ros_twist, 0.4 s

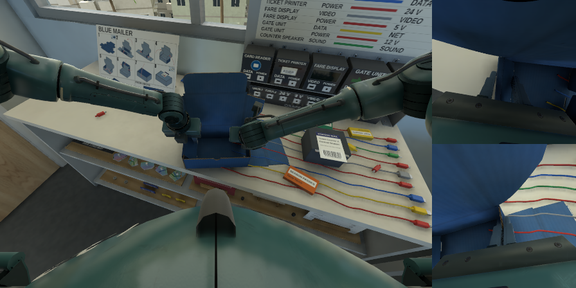R 537 -102 795, 68 -3 -74, -5 -100 0, 2. L 516 96 797, 34 -7 -94, -8 -100 4, 33. Base. Head 0 50. Camera 105 0 1257, 64 0 -76, 0 -100 0

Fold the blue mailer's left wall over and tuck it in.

right_twist: {linear: {x: 0.000, y: 0.000, z: 0.000}, angular: {x: 0.00, y: 0.00, z: 0.00}}
right_gripper: {position: 0.000}
left_twist: {linear: {x: 0.009, y: 0.012, z: -0.027}, angular: {x: 0.10, y: 0.00, z: 0.05}}
left_gripper: {position: 0.000}
cmd_vel: {linear: {x: 0.000, y: 0.000}, angular: {z: 0.000}}
head: {pan: 0.00, tilt: 0.00}
